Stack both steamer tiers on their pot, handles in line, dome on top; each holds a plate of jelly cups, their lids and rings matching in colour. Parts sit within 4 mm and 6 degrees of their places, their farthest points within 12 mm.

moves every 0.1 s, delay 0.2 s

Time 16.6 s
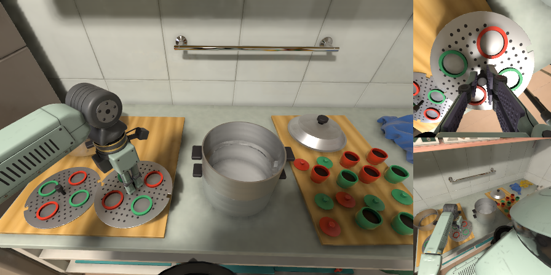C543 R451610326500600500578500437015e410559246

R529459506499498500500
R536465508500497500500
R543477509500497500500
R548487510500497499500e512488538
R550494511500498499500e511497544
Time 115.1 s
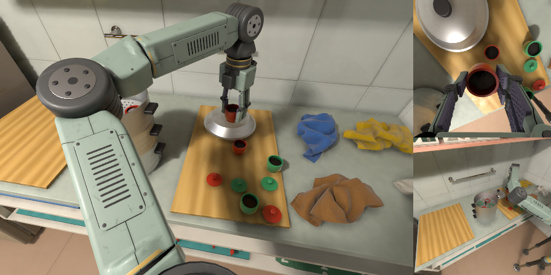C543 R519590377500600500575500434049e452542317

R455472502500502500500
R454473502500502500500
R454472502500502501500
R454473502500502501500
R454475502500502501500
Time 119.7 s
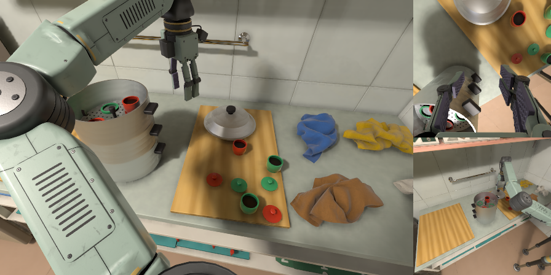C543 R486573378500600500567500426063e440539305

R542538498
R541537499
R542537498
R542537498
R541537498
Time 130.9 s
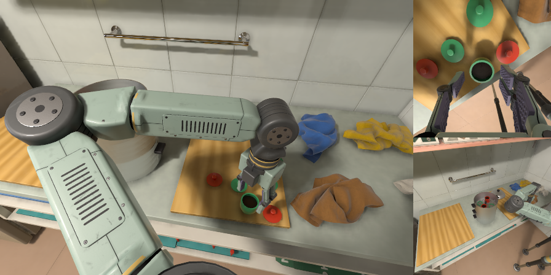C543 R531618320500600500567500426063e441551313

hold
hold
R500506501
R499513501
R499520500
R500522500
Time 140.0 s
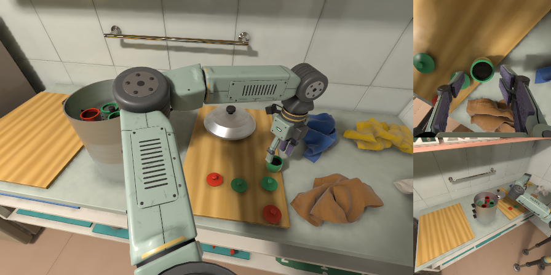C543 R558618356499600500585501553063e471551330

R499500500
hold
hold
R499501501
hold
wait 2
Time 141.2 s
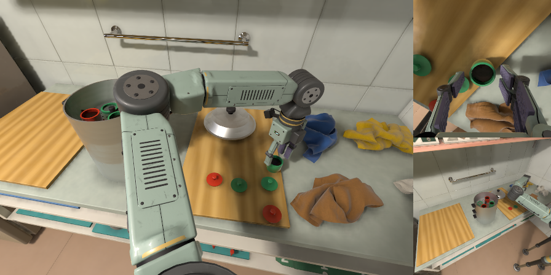C543 R557622356500600500585500553063e471553331

R500513500500500499481
R500507500e498507501
Re499505501
R500501500
hold
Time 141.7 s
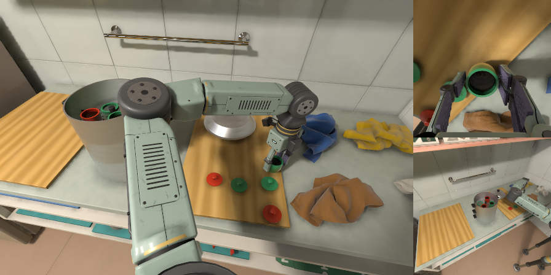C543 R558629356500600500585500553054e471557332

hold
R500500500500500500494
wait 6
R500492500
R497482500
R485471503
R472463506
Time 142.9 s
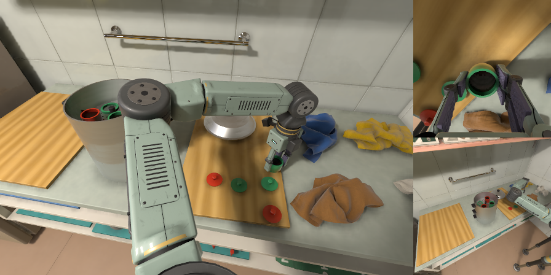C543 R558628356500600500585500553049e471557332

R461462508
R457466509
R456469509
R455468509
R454468509e474492479
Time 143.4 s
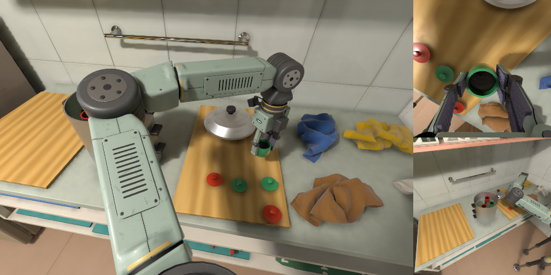C543 R542610359501600500585499553049e458549324

R454468509e477493480
R456469509e481493481
R456469509
R455468509
R455468509
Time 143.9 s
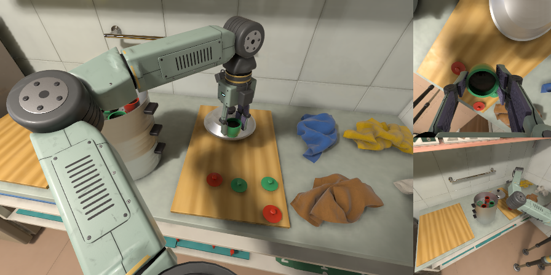C543 R518593364501600500585499553049e444545312

R455469510
R455468510
R455468509
R455470509
R453473509
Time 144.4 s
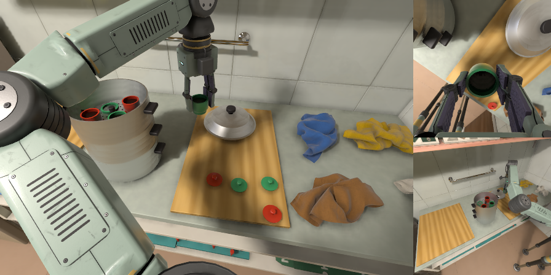C543 R493576369501600500585499553049e437540303

R452478510
R449486511
R446492511
R447497511
R445499512
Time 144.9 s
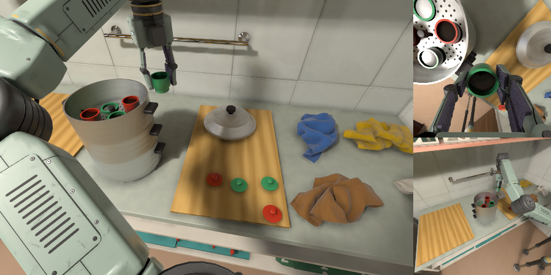C543 R467562375501600500585499553049e435537298

R444501512
R445502511
R449507511
R453514510
R469528507
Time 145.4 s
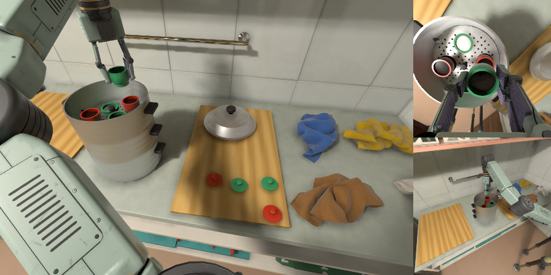C543 R437562381501600500585499553049e435539299

R483538505
R495535503
R499524501
R501511500
hold
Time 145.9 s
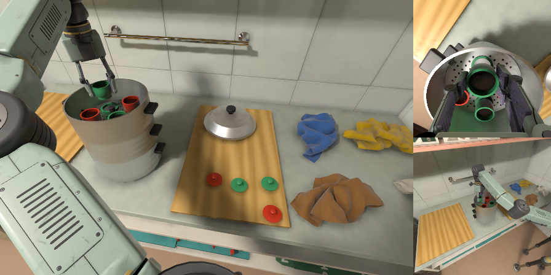C543 R422576384500600500585500553049e431546300

R501500500
hold
R500501500
R500504500
R500508500
R500511499
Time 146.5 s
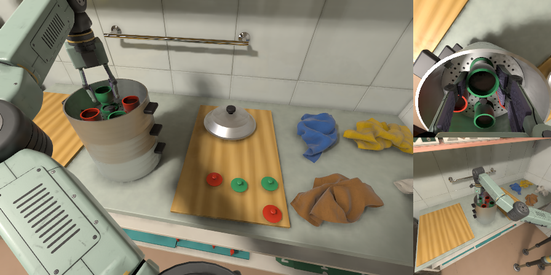C543 R422579384500600500585500553049e430548299

R500512499
R500510500
R500508500500500500514
R500504500
hold
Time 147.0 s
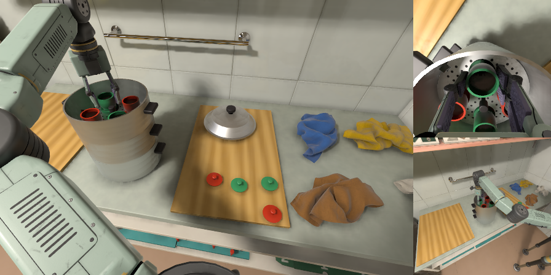C543 R422585384500600500585500553049e428551298

R500500500
hold
hold
R500491500
R500481500
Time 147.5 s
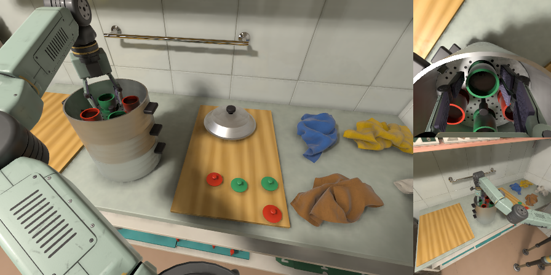C543 R422586384500600500585500553063e427551297

R502466499
R505458497500500500466
R518461492
R531472486500501501500
R541487481500502501500e491496485
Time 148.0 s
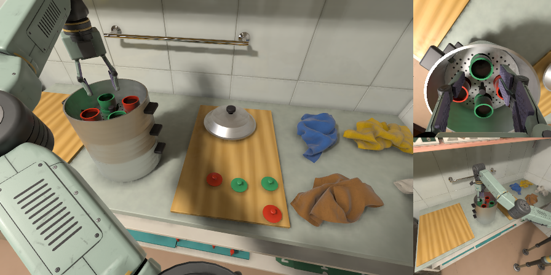C543 R424570383500600500585499553059e432545299

R547496478500502500500e489499485
R551500476499503499500
R552500475499503499500
R551501476
R552501476500502499500
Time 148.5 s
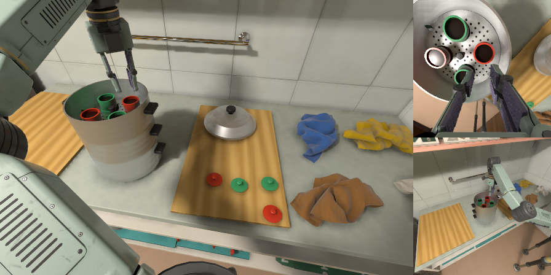C543 R448565372499600500587501549029e429541292

R551502477499503499500
R551506477499503499500
R546516479
R540528481500502499500
R534538485499503499500
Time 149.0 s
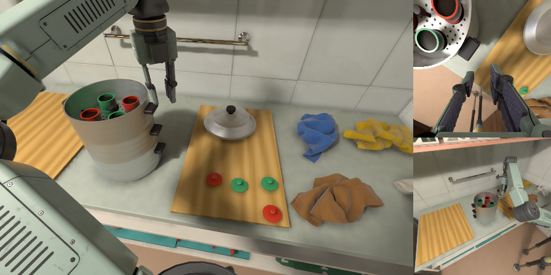C543 R475567359499600501589501545029e428538289

R530544487499502499500
R528546487500502499500
R528548487500503499500e496520510
R528548487500503499500e498521513
R527547488500502499500
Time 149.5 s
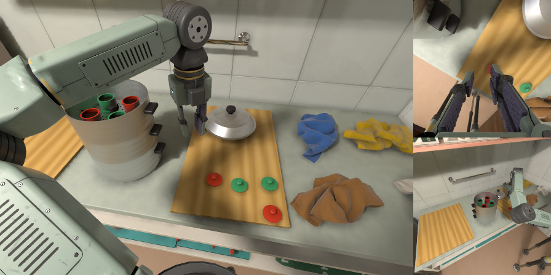C543 R493589351499600500591501541029e427543291

R525547488500502499500
R522546489500502499500
R514535494
R508524497
R502510499
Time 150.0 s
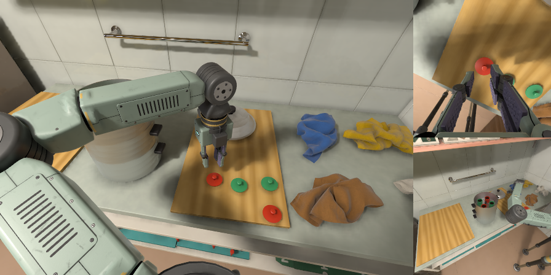C543 R506614345500600500593500538029e427553298

R500503499
hold
hold
R500506500
R501512500
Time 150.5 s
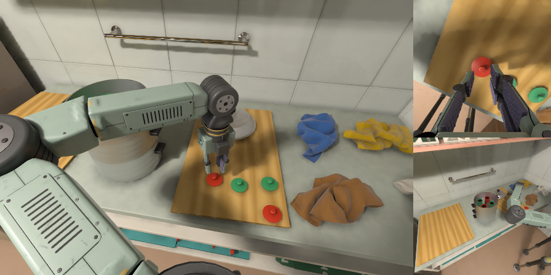C543 R507618344500600500593500538029e428555300

R501519499
R500521499
R500518499
R500512500500501500479
R500507500
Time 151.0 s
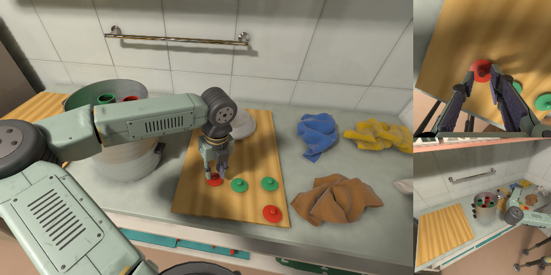C543 R507626344500600500593500538029e427558301

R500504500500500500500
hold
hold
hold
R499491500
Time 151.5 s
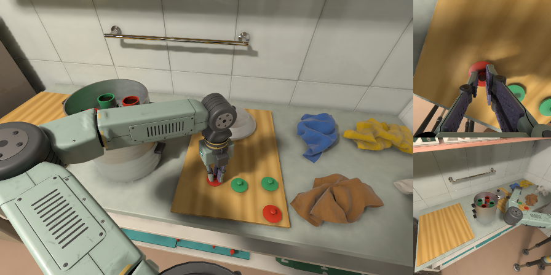C543 R507629344500600500593500537013e427560301

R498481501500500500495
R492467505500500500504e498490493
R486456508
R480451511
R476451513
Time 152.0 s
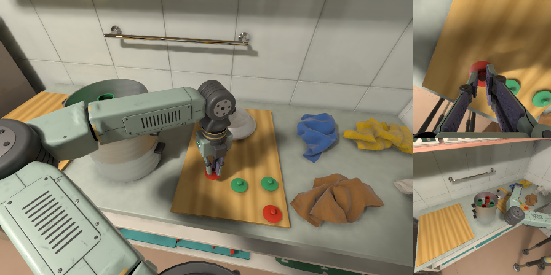C543 R505619345500600500593500537013e427557300

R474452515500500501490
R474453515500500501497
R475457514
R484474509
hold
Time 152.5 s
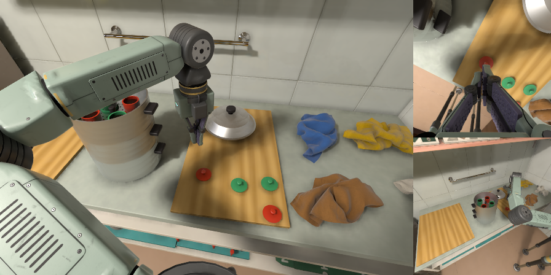C543 R492593352500600501593500537002e426548293

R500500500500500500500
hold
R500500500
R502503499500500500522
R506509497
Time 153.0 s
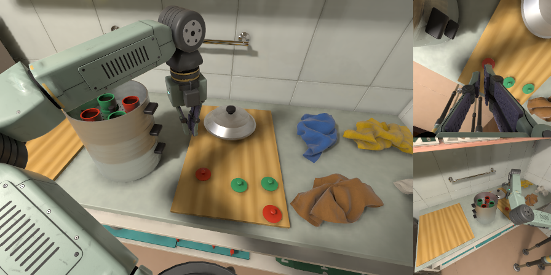C543 R489588354500600500593500537006e426545291

R511519494
R515533492
R516545491
R514550492
R509545495
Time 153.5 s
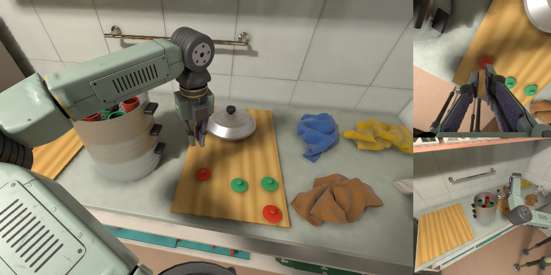C543 R494600351500600500593500537014e426548293

R505535497
R502521499
R501509499
hold
hold
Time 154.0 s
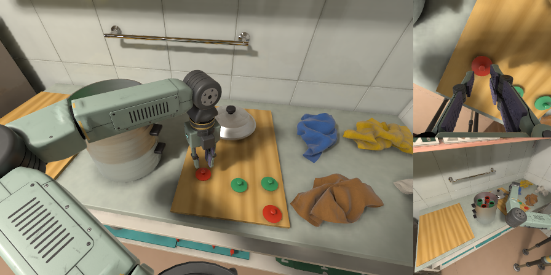C543 R498618349500600500593500537028e425556296

R500505500
R500512501
R500519501
R500521500
R500518499e499512503
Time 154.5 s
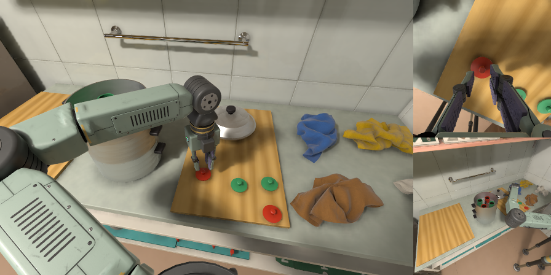C543 R498622349500600500593500537028e424557296

R500513500500500500480
R500507500
R500503500
R500501500
hold
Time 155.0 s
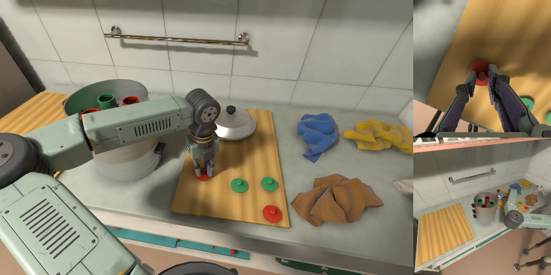C543 R498629349500600500593500537017e424562297

hold
R500493500500500500495
R499483500500500500504
R497469501
R495457501
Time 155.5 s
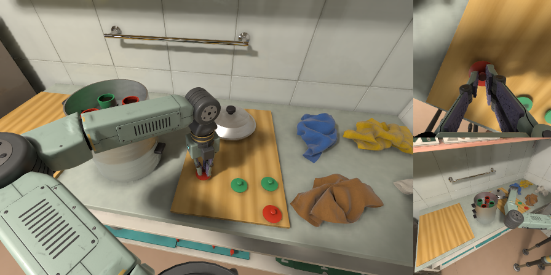C543 R498627349500600500593500537012e424561297

R493452501
R490449502
R487449502
R484452503
R478453504e500486489
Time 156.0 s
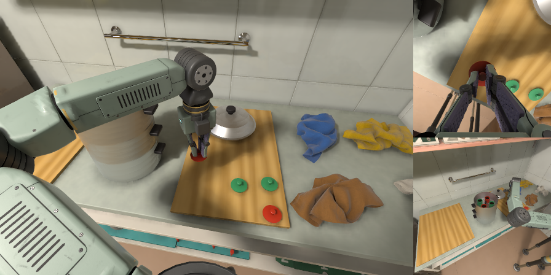C543 R494603350500600500593500537012e424551293

R474454504e500488489
R471456505
R470458506
R468459506
R467463506
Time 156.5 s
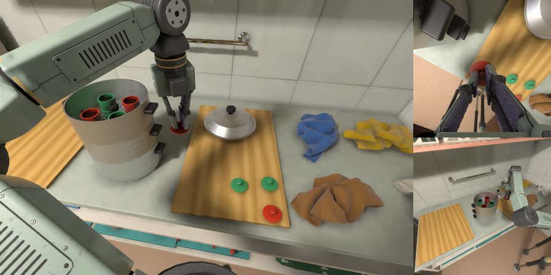C543 R481578352501600500593499537012e424543286

R462470506
R459481507
R454490509
R450496509
R448500509
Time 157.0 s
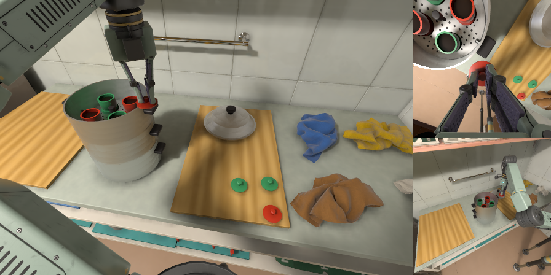C543 R461562356501600500593499537012e425538282

R448501509
R448501510
R449503510
R453510509
R460517507
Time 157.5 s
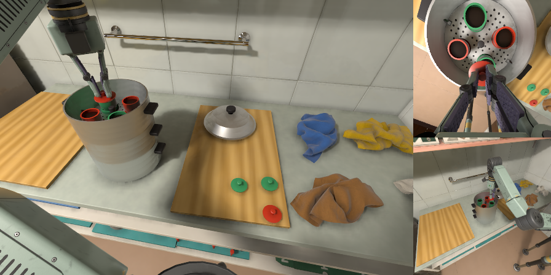C543 R433562361501600500593499537012e423541280

R476519505
R489517503e496505496
R498510501e498500496
R500503500
R500501500
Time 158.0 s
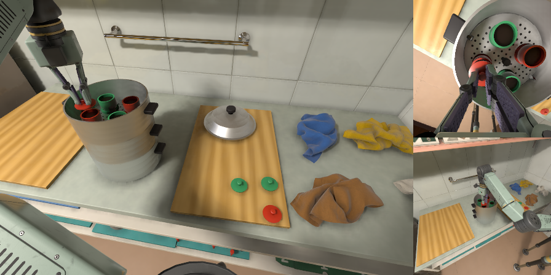C543 R419570363500600500593500537012e421545281

hold
hold
R500504500
R500508500
R500511500
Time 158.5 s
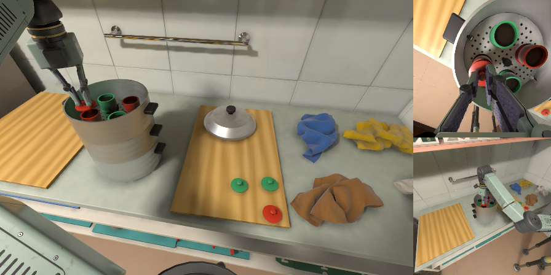C543 R419570363500600500593500537012e421545280

R500512500
R500511500
R500508500500500500516
R500504500
hold
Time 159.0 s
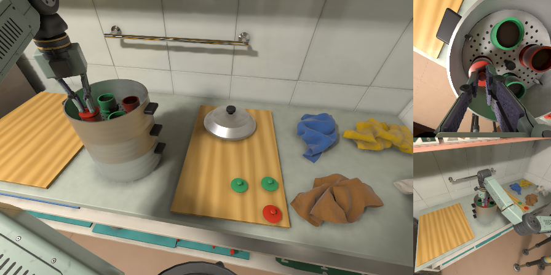C543 R419576363500600500593500537012e419547279

hold
hold
hold
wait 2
R500492500
R502483500
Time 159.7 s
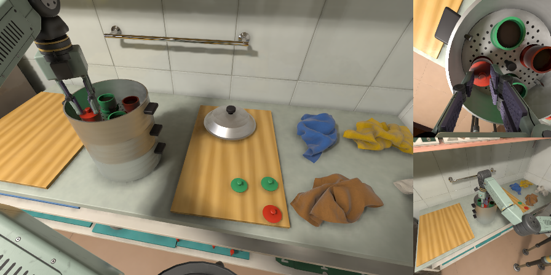C543 R419577363500600500593500537028e419548279

R512475497
R525473495
R539481491
R549492489
R553499488
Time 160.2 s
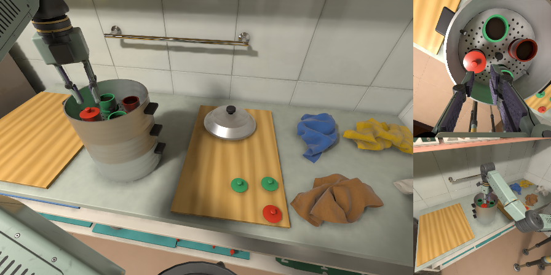C543 R426566362500600500593500537028e421543279

R555500488
R553501488
R553503488
R554509488
R553515488
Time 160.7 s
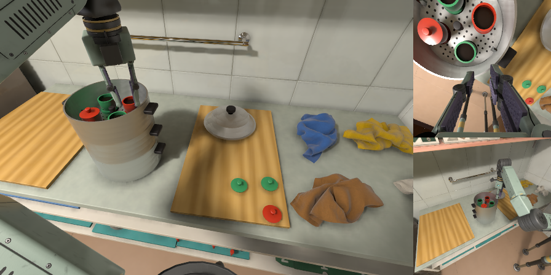C543 R455565355499600500593501537028e423539278

R549523489
R546529490
R543533490
R542534490
R543535490e504511520
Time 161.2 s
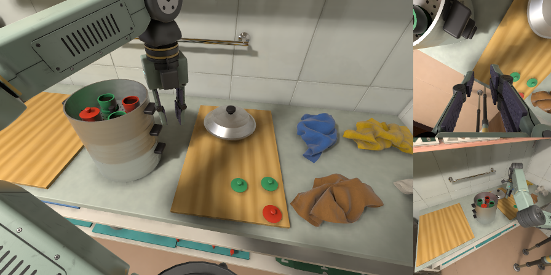C543 R481576349499600500593501537028e425538281

R543535491e504522529
R542534491e507521530
R542534491e512512528
R541533491
R542534490e517515531
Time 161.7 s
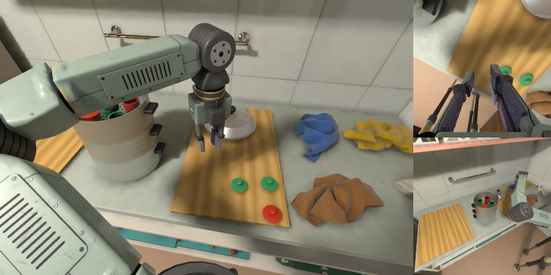C543 R504595343499600500593501537028e428544294

R539535491e517525534
R535536492e518522530
R522529495e512513518
R510520498
R504510499
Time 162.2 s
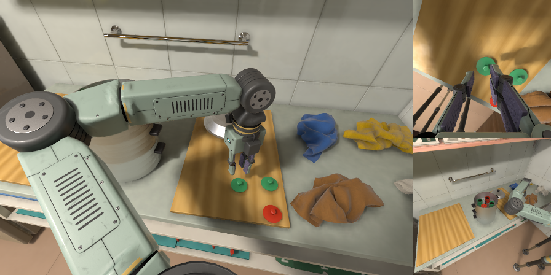C543 R525614339499600500593501537028e438552310

hold
hold
hold
R499506501
R500513501
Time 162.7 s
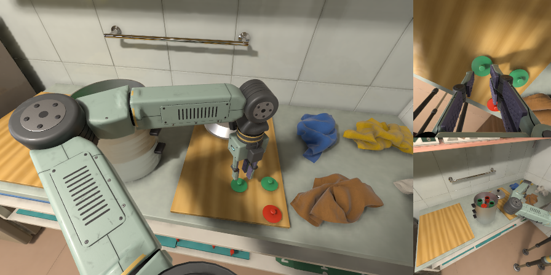C543 R526618338500600500593500537028e440554313

R500518500
R500521500
R500518500
R500512500500500500480
R500507500
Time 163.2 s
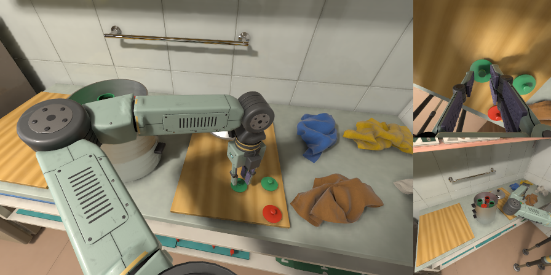C543 R526626338500600500593500537028e439558314

R500503500
hold
R500501500
hold
R500501500500500500495
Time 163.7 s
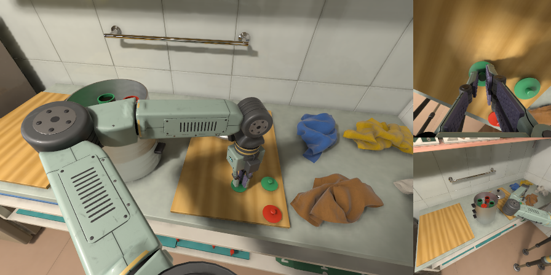C543 R526629339500600500593500537013e440559314

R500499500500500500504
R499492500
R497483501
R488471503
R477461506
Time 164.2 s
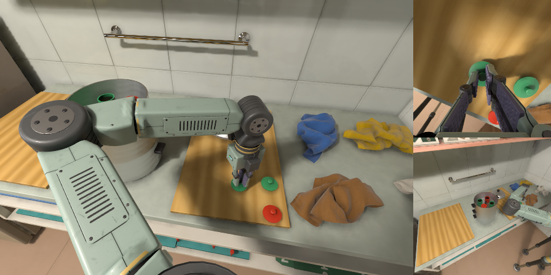C543 R526627338500600500593500537012e439558314

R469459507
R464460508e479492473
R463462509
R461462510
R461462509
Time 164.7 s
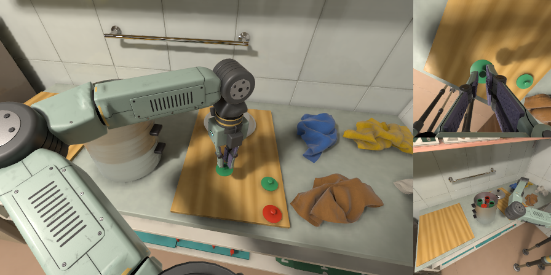C543 R511606342500600500593499537013e431552303

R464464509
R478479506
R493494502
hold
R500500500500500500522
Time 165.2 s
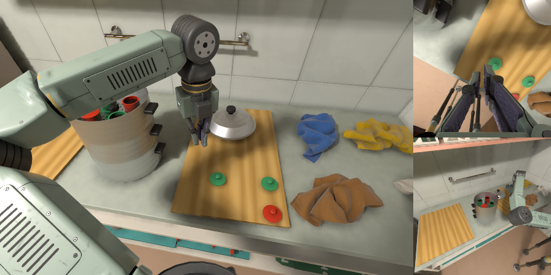C543 R495590346500600500593500537007e425548292

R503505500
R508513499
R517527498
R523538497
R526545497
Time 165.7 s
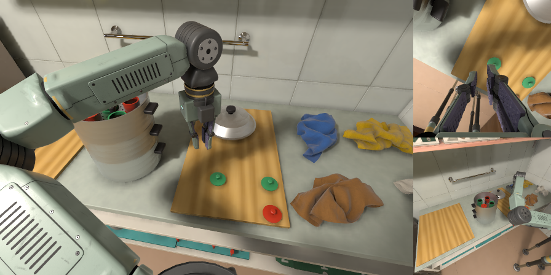C543 R498594346500600500593500537022e425549293

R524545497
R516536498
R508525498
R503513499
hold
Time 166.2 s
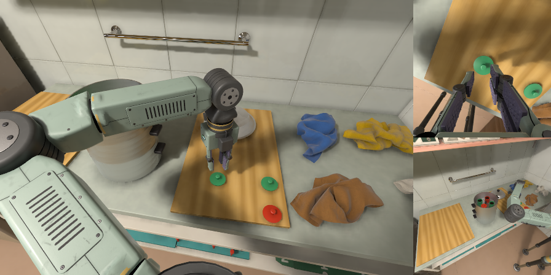C543 R509616344500600500593500537029e429555302

hold
hold
R500506500
R500513501
R501518501e500511504
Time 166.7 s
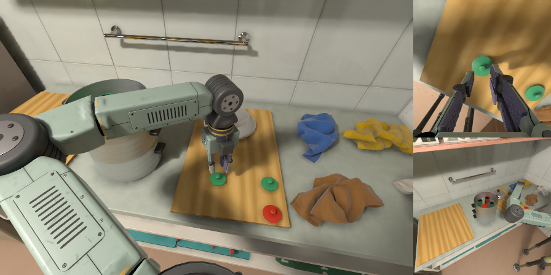C543 R509618344500600500593500537029e429557302

R501521500e500512504
R500518500e500511503
R499513500500500500480
R500507500
R500504500
